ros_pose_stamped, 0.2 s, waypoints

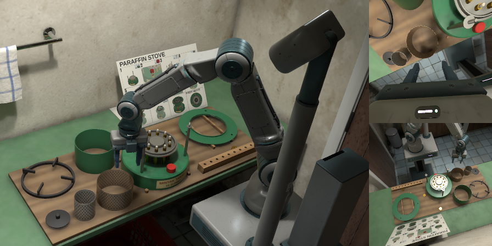R 390 326 213, 0 0 -100, -33 -95 0, 59. Base. Camera -630 977 1253, 62 -53 -58, -58 -81 12
pose: {position: {x: 0.3903, y: 0.3258, z: 0.2130}, orientation: {x: 0.986, y: -0.166, z: 0.002, w: 0.002}}
gripper: {position: 0.0586}
base: {forward: 0.0000, left: 0.0000, turn_left: 0.000}

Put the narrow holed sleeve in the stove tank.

pose: {position: {x: 0.3989, y: 0.3746, z: 0.2003}, orientation: {x: 0.979, y: -0.204, z: 0.000, w: -0.002}}
gripper: {position: 0.0936}
base: {forward: -0.0001, left: 0.0001, turn_left: 0.000}
